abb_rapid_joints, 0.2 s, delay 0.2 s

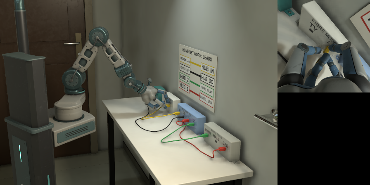R joints -39 90 25 129 -17 -21 71, 565 -218 48, 66 -39 -64, -52 -86 -1, 21, tips 0 -23 155, 34 0 157, 0 17 157, 12 0 137. Torso joints 541. Base. Camera -939 -1351 666, 72 63 -28, 66 -75 0
MoveAbsJ [-39.0,90.1,24.9,129.0,-16.6,-21.3,70.9], vmax, fine, tool0;
g_MoveTo 21.4;
Set_thumb [0.0,-23.2,154.6];
Set_index [33.5,0.0,157.1];
Set_middle [0.0,17.2,157.0];
Set_ring [11.7,0.0,137.2];
Set_torso [540.6];
Set_base [0.0,0.0,0.0];

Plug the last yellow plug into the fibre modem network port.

g_MoveTo 22.1;
Set_thumb [0.0,-21.2,157.4];
Set_index [34.6,0.0,157.0];
Set_middle [0.0,20.8,157.1];
Set_ring [11.3,0.0,136.9];
